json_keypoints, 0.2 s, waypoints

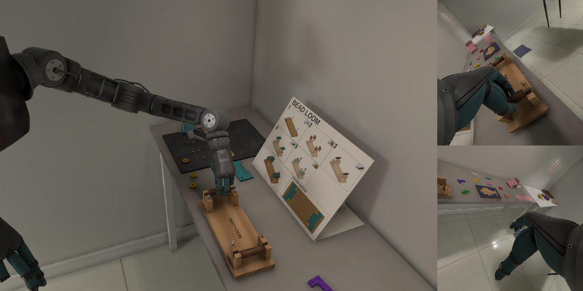R 433 -155 298, 0 0 -100, 100 0 0, 96, tips 15 -12 123, 24 105 124, 6 106 125, -10 40 66. L 504 445 81, 0 -1 -100, -75 66 -1, 17, tips 15 -29 125, 23 -62 125, 6 -61 126, -11 -43 56. Base. Camera 971 -333 866, -43 71 -56, 85 52 0
{"right": {"points": [432.7, -154.7, 417.6, 374.7, -154.7, 297.6, 490.7, -154.7, 297.6], "thumb": [15.0, -12.3, 123.0], "index": [23.7, 105.4, 124.3], "middle": [6.1, 106.3, 125.3], "ring": [-10.2, 40.0, 66.4]}, "left": {"points": [503.6, 446.5, 201.2, 489.8, 457.6, 81.1, 517.9, 433.1, 81.4], "thumb": [14.8, -29.2, 124.8], "index": [23.1, -61.9, 125.3], "middle": [6.4, -61.0, 125.6], "ring": [-10.7, -42.7, 55.8]}, "base": [0.0, 0.0, 0.000]}

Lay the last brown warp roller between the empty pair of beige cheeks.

{"right": {"points": [432.5, -154.6, 417.6, 374.5, -154.7, 297.6, 490.5, -154.6, 297.6], "thumb": [14.9, -12.0, 123.1], "index": [23.1, 105.6, 124.3], "middle": [5.9, 106.3, 125.3], "ring": [-10.2, 40.0, 66.3]}, "left": {"points": [503.7, 446.5, 190.2, 495.3, 452.8, 70.1, 512.3, 437.9, 70.3], "thumb": [14.6, -40.3, 122.1], "index": [22.5, -57.8, 124.2], "middle": [5.6, -54.8, 123.6], "ring": [-10.3, -42.3, 56.1]}}
